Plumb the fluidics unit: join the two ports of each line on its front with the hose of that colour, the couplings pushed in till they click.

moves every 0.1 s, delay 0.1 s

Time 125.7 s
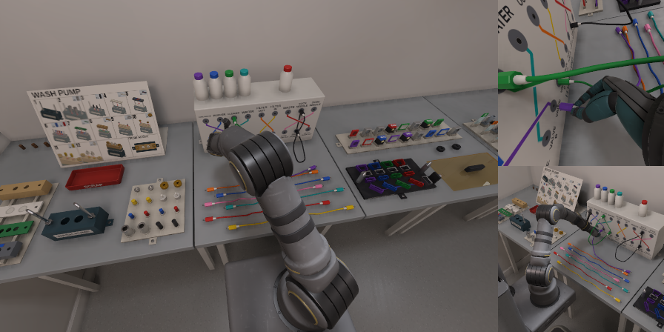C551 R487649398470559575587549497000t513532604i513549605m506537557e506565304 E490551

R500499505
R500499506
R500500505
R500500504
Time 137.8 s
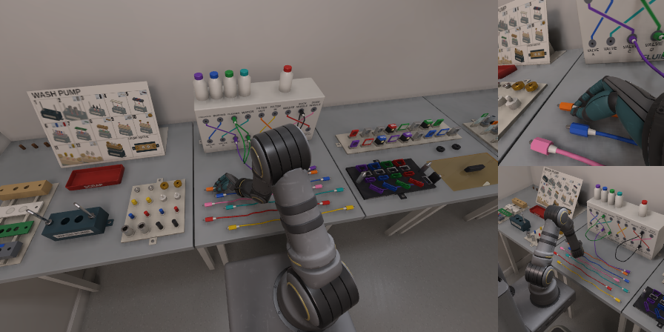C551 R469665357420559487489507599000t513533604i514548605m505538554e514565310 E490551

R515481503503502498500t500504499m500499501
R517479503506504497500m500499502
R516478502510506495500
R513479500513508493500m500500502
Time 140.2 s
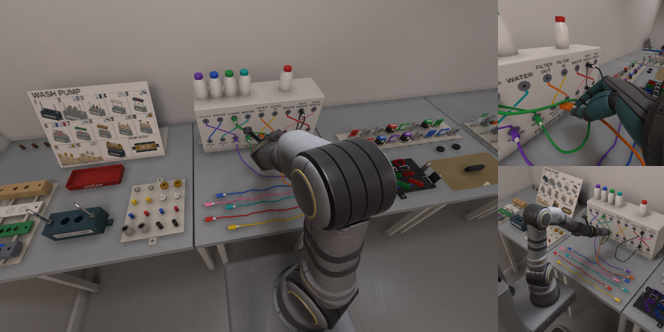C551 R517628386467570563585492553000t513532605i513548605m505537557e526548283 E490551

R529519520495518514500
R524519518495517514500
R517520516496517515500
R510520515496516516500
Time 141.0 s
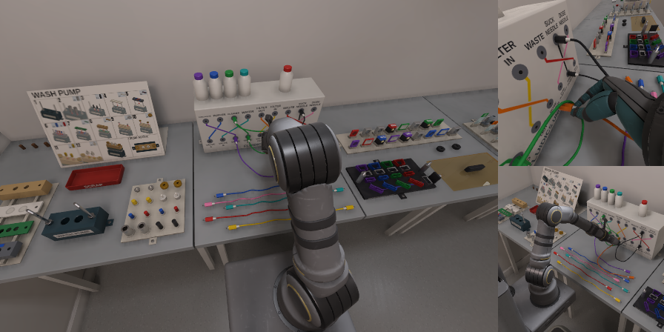C551 R528642398469565570594530515000t512532605i513548605m505537557e520555299 E490551

R499520510499514515500
R499516510500512513500
R499511510500508509500
R499507509501505506500
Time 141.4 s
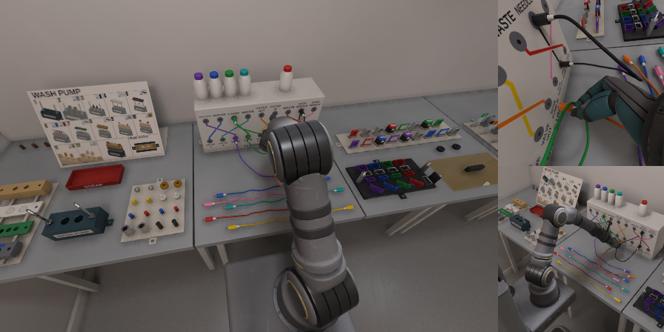C551 R527649402469560574589546499000t512532605i513548605m505537557e520559305 E490551

R499504507
R500501505
hold
hold
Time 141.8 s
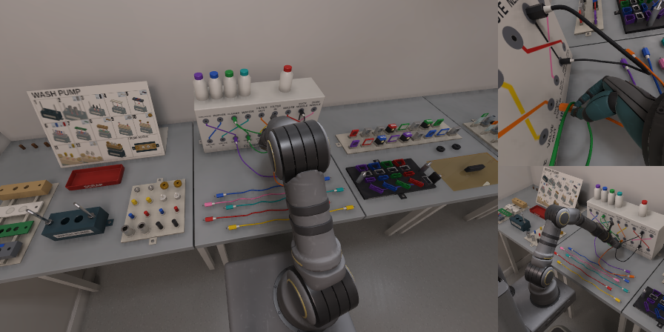C551 R527650404470558575587549497000t512532605i513548605m505537557e521561308 E490551

hold
hold
hold
R502499502
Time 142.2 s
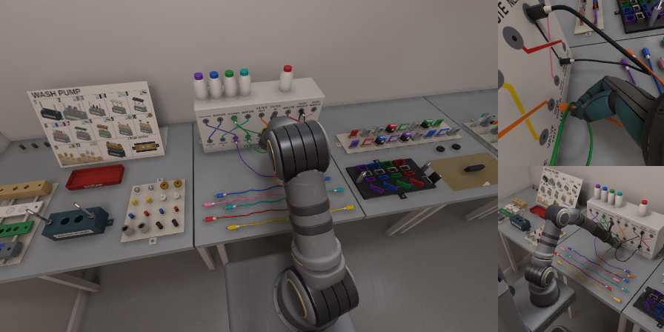C551 R527650404470558575587549497000t512532605i513548605m505537557e521561308 E490551

R503497504
R502497505
R501498506
R500500506
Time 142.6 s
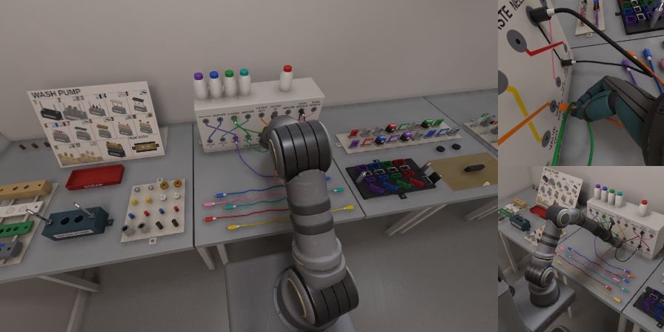C551 R527649405469558575587549497000t512532605i513548605m505537557e521561308 E490551

R500500506
R500500505
R500499505
hold
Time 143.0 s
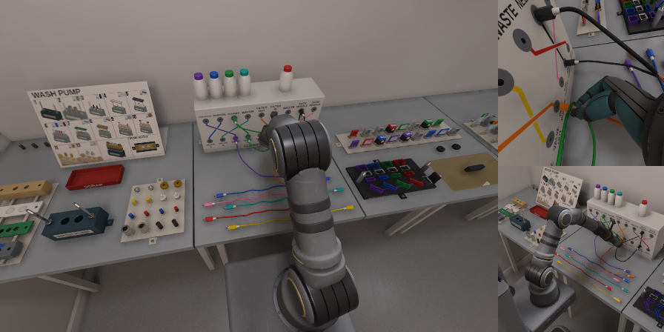C551 R527649407470558575587549497000t511532605i513548605m505537557e522562309 E490551

hold
hold
Rt502507498i501496499
Ri501495499m500500499
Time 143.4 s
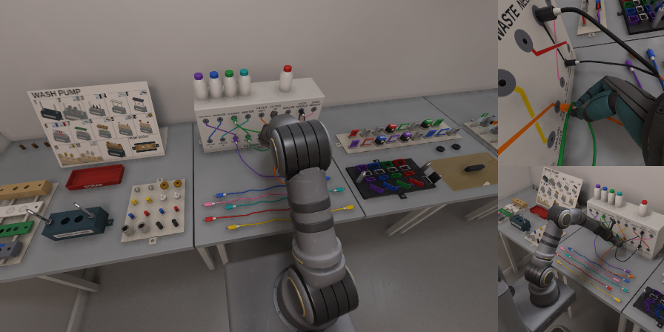C551 R527649407470558575587549497000t511532605i513548605m505537557e522562310 E490551

R500501502t502508497i501494498
R501501504m500500498
R501502507t502509498i501494498
R500502509
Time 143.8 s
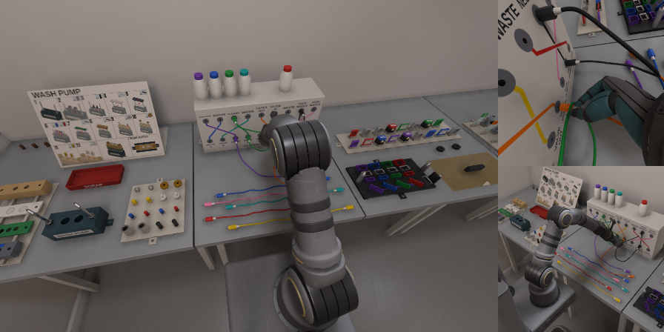C551 R527649408470558575587549497000t511532604i514547605m505537556e522562310 E490551

R499501509
R498500509
R498500509
R498500509500500500500
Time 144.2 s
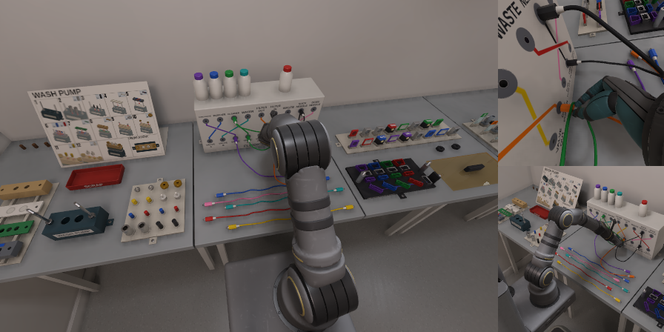C551 R527649409470559575587549497000t508533605i514548605m505537555e522563312 E490551

hold
hold
hold
R497501507
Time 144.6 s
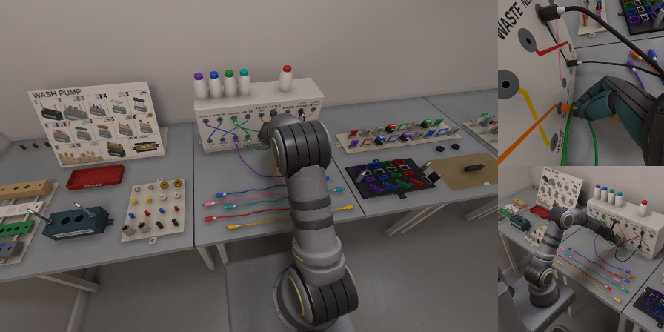C551 R527649410470559575587549496000t508534604i513548605m505537555e523564312 E490551

hold
R498500508
R498500510
R496500513
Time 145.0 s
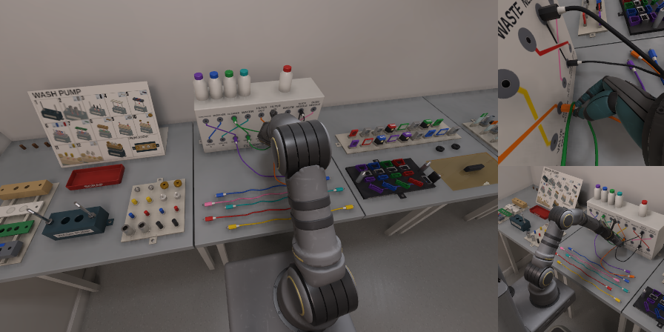C551 R527649410470559575587549496000t508534604i513548605m505537555e522564312 E490551

R495501514
R495500513
hold
R497501510
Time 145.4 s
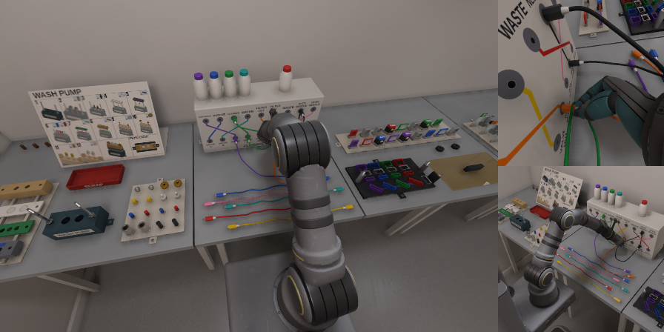C550 R527649412471560575587548496000t507535604i513549605m505537555e523564314 E490551

R499502505e495500499
R501502501
R502503498
hold
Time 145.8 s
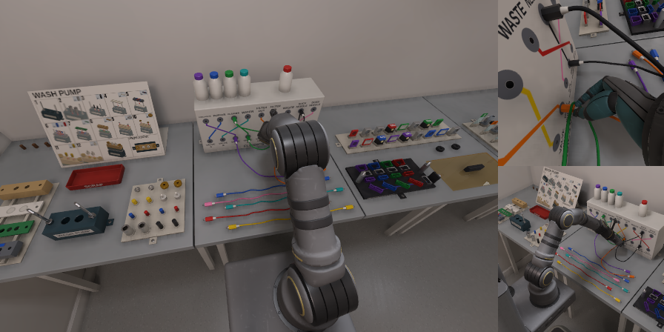C551 R527649410470559575587549496000t508534604i514548605m505537555e522564312 E490551

hold
hold
R501499499i500493498m500500499
R502497497t504505498i500496499m500500501
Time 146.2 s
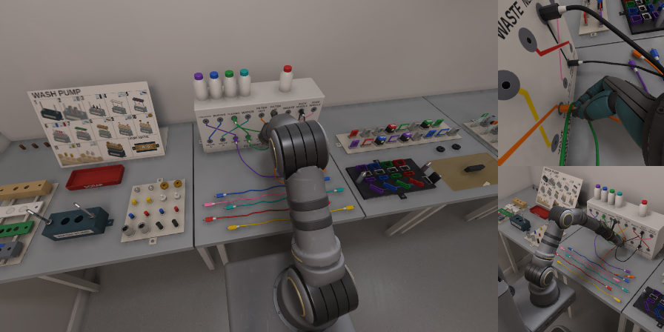C551 R527649410470559575587549497000t509533605i514547605m505537555e522564311 E490551

R504493493499499500500t504497499i500503500m500500502
R506488488498498500500t503491500i499508500m500499506
R509485483496494500500t501490500i499511500m500500504
R512485479493489499500i498511500m500501503
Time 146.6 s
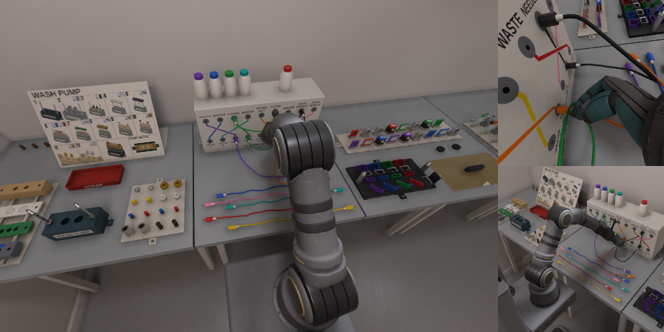C551 R529647407469560574587549497001t513529604i514549605m505536558e523561309 E490551

R514487476489483498500i499509501m500500502
R516488474486478496500i499507501m500500503
R517490472484474495500
R516490471483472494500i500499500
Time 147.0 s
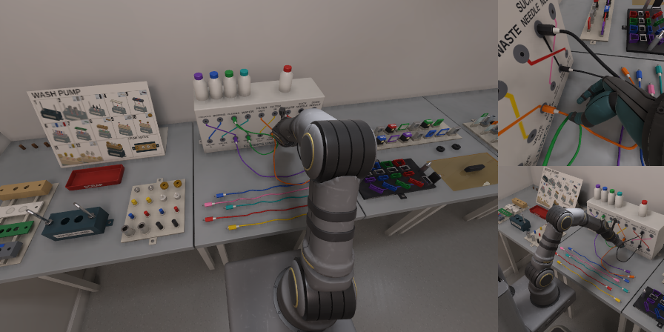C551 R533643398458569558588546509012t512523604i512559605m505537562e533555303 E490551

R515491471483471493500i500497500e531493482
R515491471483470492500e529496484
R516491470483471491500i500498500e526497485
R516491470484471490500e521498486
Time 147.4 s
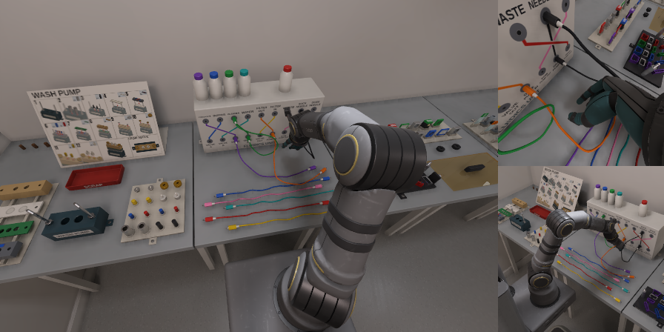C551 R538640387450582527586542530011t512523604i512557605m505537562e544552297 E490551

R516491469485471489500i500499500e516497486
R515491469486471488500
R515491468486471487500
R515492467487472486500
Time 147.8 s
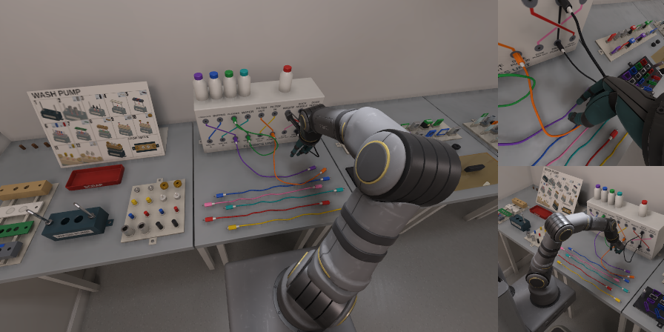C551 R543637375458591496577538551011t512523604i513556605m505537562e549551291 E490551

R515493467488472486500
R516494466489472485500
R517497468490471484500
R520502469492471484500
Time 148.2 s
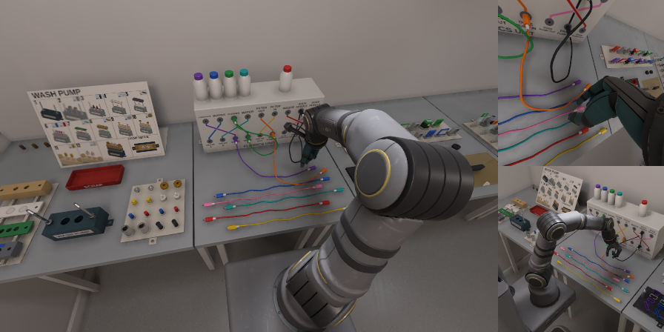C551 R550635362480594472563534570011t512523604i513556605m505537562e547549285 E490551

R524509471494471484500
R527515472495471484500
R530519473497470484500
R531522474498470484500
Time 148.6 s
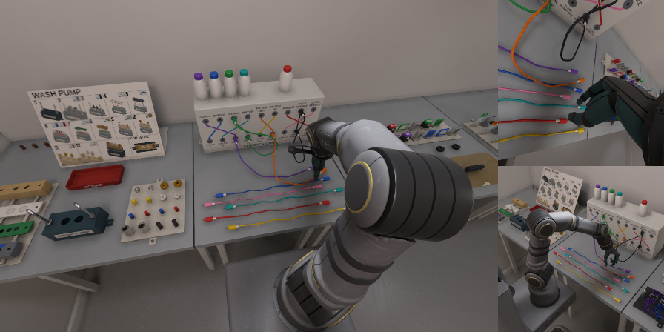C551 R559638352510593464542529586011t512523604i513556605m505537562e540546279 E490551

R531522476500470484500
R529522479501471484500
R523519487502473486500
R516516495502475488500
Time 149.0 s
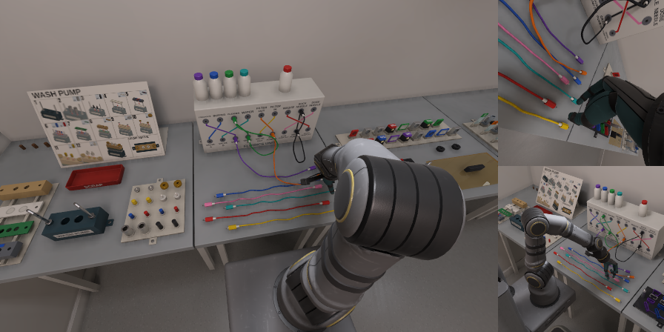C551 R571646344539588473514523596011t512523604i513556605m505537562e536545275 E490551

R508513505503476490500
R502511514504476491500
R498510521505475492500
R495509528506473492500
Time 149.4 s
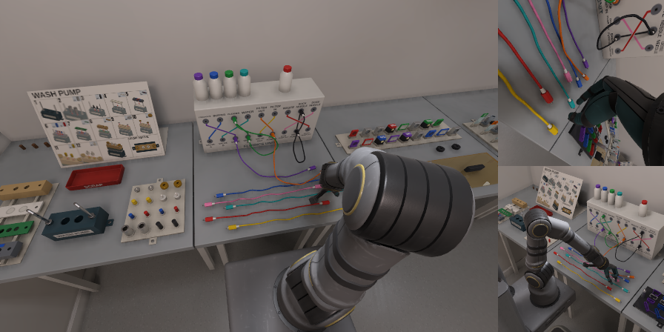C551 R574650346555583490489520597011t512523604i513556605m505537562e538546276 E490551

R493509535507470493500
R492509540508468494500
R492509542509467495500
R493508540510469496500
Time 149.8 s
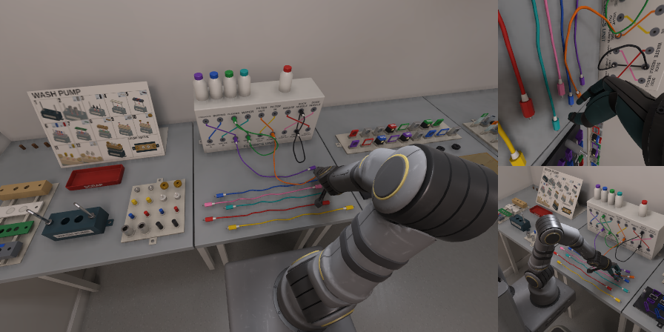C551 R572654358560578516457515589011t512523604i513556605m505537562e551548281 E490551

R495508537510472497500
R497508531508477498500
R499509524506483499500e543530500
R501508516503489499500
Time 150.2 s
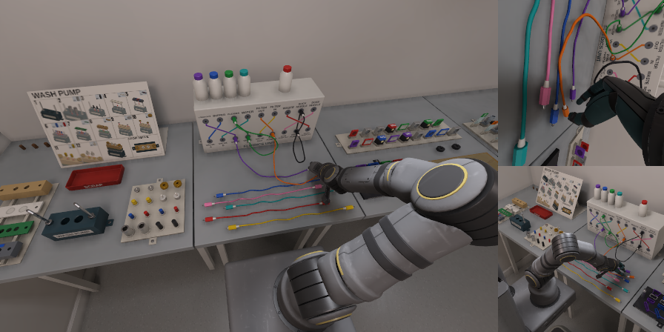C551 R570657371553573542431508572011t512523604i513556605m505537562e570558283 E490551

R502507510
R502505505
R501503503
hold
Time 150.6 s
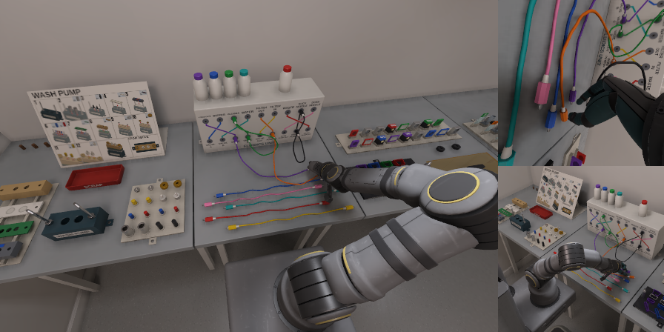C551 R570659375551572547427507568011t512523604i513556605m505537562e577564284 E490551

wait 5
R499500500
hold
hold
R500500501
hold
hold
R501502501
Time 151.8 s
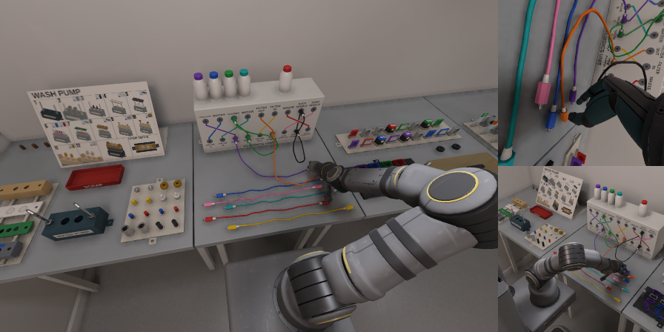C551 R570659375551572547427507568011t512523604i513556605m505537562e577564285 E490551

R503505502500501500500
R505510504
R506513506500502500500
R506515505
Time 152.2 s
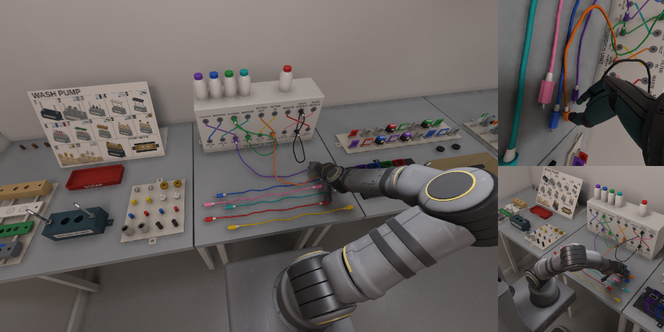C551 R571661376551572547427507568011t512523604i513556605m505537562e578565286 E490551

R504514504
R503510502
R501507501
R500503501
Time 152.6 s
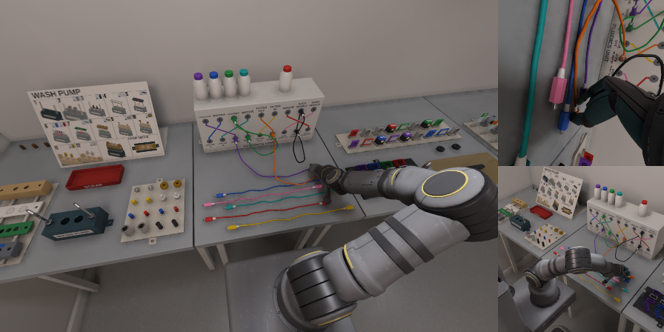C551 R572666377552572546428507569011t512523604i512556605m505537562e580569289 E490551

hold
hold
Rt500504500i500496500
Rt500505500i500495500
Ri501495500
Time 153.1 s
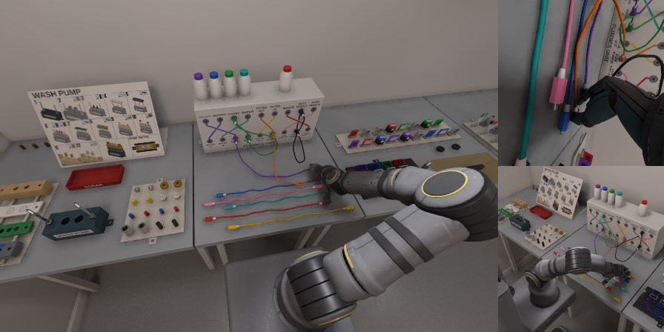C551 R572666377552572547428507569009t513524604i512555605m505537562e581569289 E490551

Rt500505500i501494500
Rt500504500i501493500
Rt500504500i501492499
R502503500t500505500i501491499
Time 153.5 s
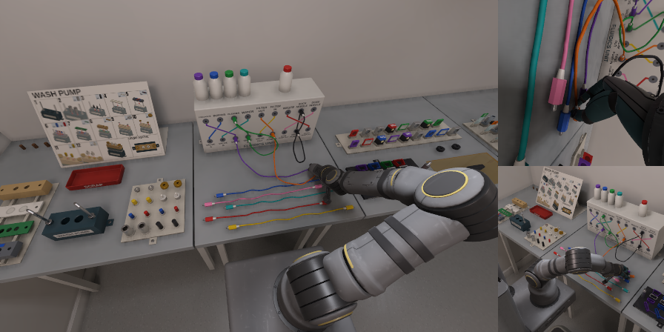C551 R572665377552572547428507569003t513529605i513552607m505537562e581569289 E490551

Rt500505500i501490499
Rt500505500
Rt500502499i501493498
Rt501508497i502488496m500500499
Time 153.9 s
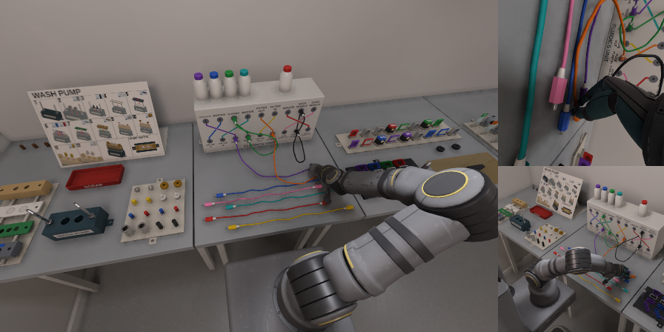C551 R573665377552572547428507569000t512532605i513548607m505537562e581569289 E490551

Rt501511497i502487496m500500497
hold
Rm500500497
Rm500500497
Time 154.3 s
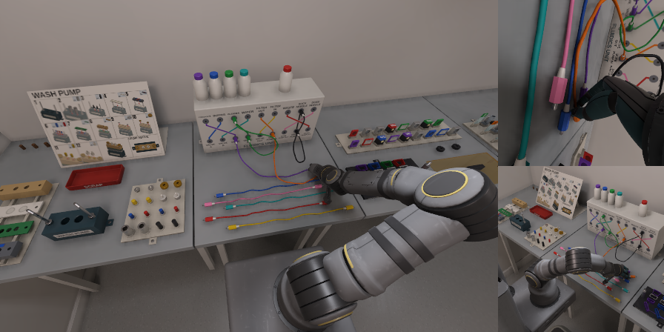C551 R573666377552572547428507569000t512531606i514546606m505537560e581569289 E490551

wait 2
Rm500500497
R500501500
R500499499
R498495498
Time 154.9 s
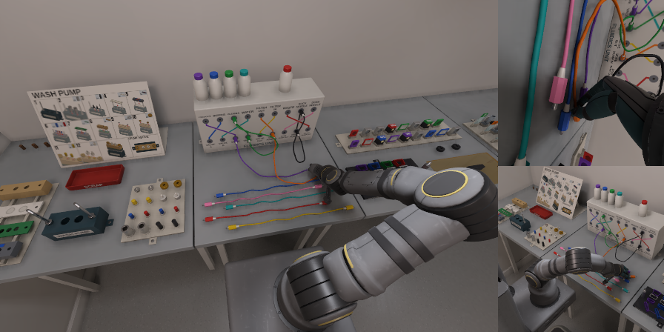C551 R573666377552572547428507569000t512531606i514545606m506537555e581569289 E490551

R496488495
R494481491499502501500t501510497i502491497
R492476483497506501500t501509497i502492497m500500501
R490473477495508502500
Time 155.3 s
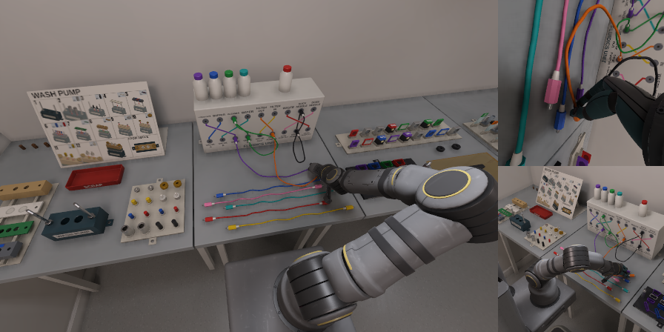C551 R572662376552572546428507569000t512531606i514545606m506537555e578566287 E490551

R485471473491508503500m500500502
R479469472488503505500i500493498
R471466475484495506500
R463464478481486506500t501512497
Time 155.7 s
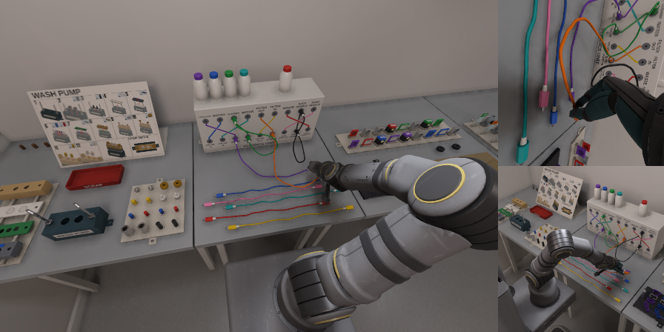C551 R567652367552578535434511574000t512529606i515544606m506537556e564553280 E490551

R458462485480480505500i501492497e476489477
R455462494481476503500t501512497i501491497m500500499e482493490
R454465507484473500500t502513496i502490496e487496507
R454468521487472498500i502490497m500500498e497501522
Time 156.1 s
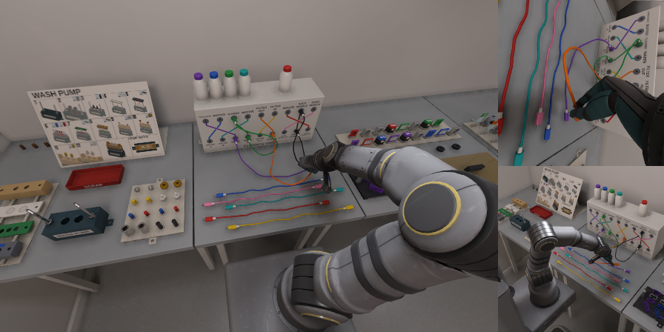C551 R553640360542587526420522556000t512530606i514544606m506537557e554548272 E490551

R457473533491472495500e508507535
R459478541495472494500e514513543
R461482545500472492500e514517546
R460483546504470492500
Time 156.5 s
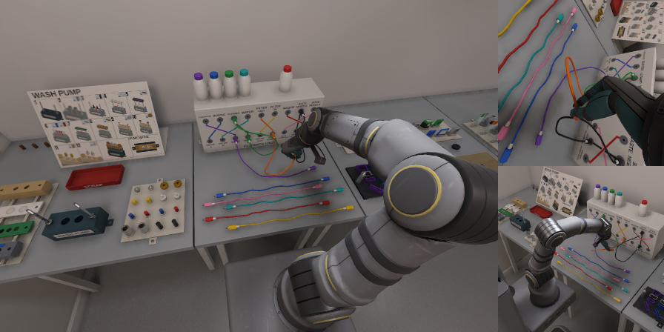C551 R538630369537588528408531524000t512531605i515545606m506537555e555550281 E490551

R461484545508470491500
R464485543511469492500
R469489541513469493500
R476493537514470495500
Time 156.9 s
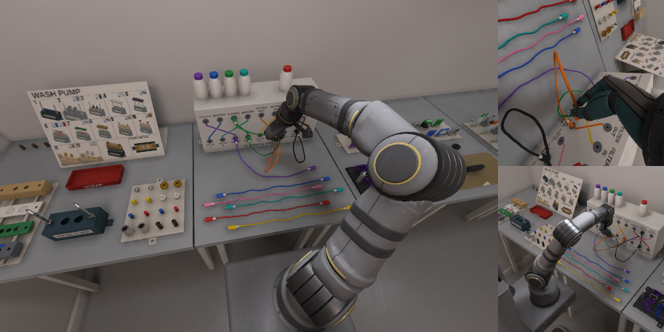C551 R525625385533582547409540494000t512531605i515545606m506537555e558556296 E490551

R484497533513473497500
R490500528511478498500
R495501522508484499500
R497502515506490500500
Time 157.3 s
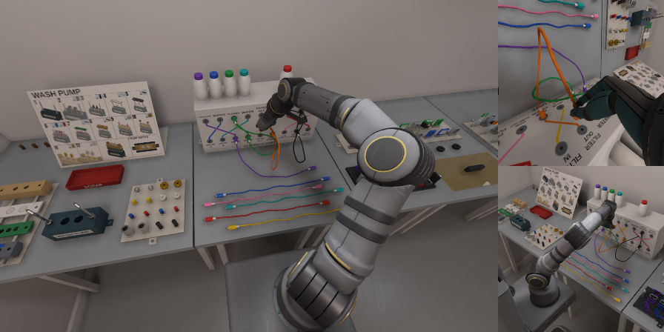C551 R517623398518572567417547471000t512531605i515545606m506537555e560563305 E490551

R499501509t501510497i501491497
R499500505t501509497i500492497m500500501
hold
Rm500500502
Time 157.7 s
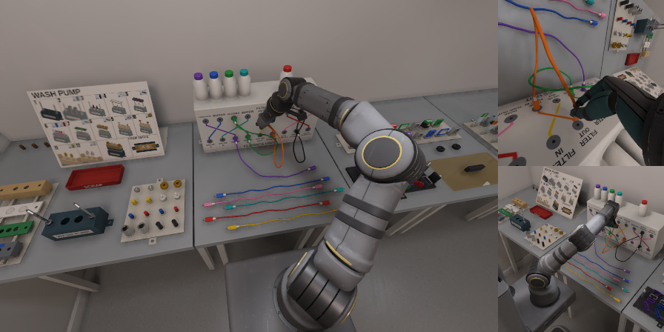C551 R516623402512569572420549466000t512531605i514546606m506537555e561567308 E490551

hold
hold
R501497502
R501495504
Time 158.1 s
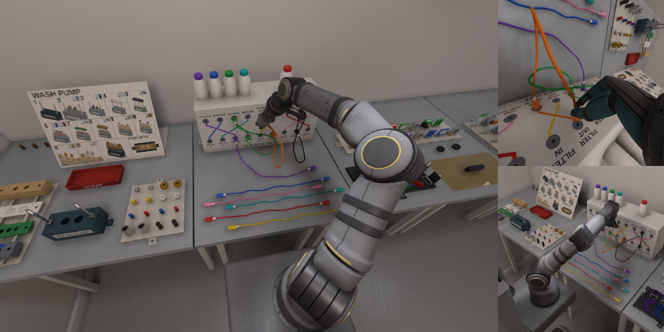C551 R516623402512569572420549466000t512531605i513546606m506537557e561567308 E490551

R500496505
R500498505
R500499505
R500499506
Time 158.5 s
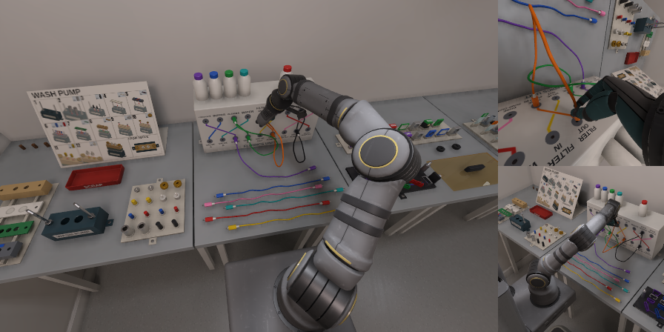C551 R516622404512569572420549466000t512531605i513546606m506537557e560567309 E490551

R499500505
R499500505
hold
hold
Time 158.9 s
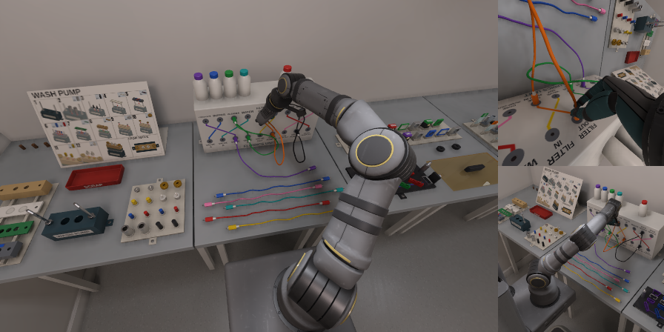C551 R516622406512569572420549466000t512531605i513546606m506537557e559568311 E490551

hold
R498501502t502510498i502490497
R496502503t502511497i502489496m500500499
R494503503i502488496
R493504504m500500498
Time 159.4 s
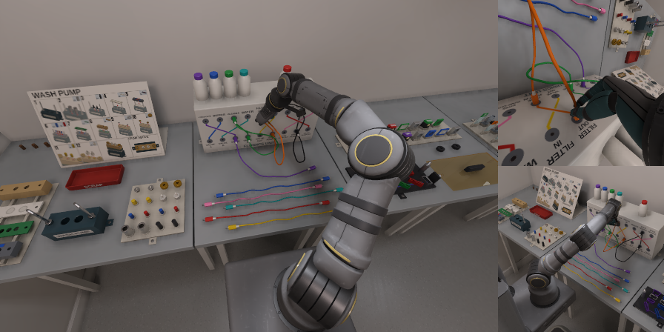C551 R515622406512569571420549466000t513531606i514546606m506537557e559568312 E490551

R493504504
R494504505
R495502506
R497501507
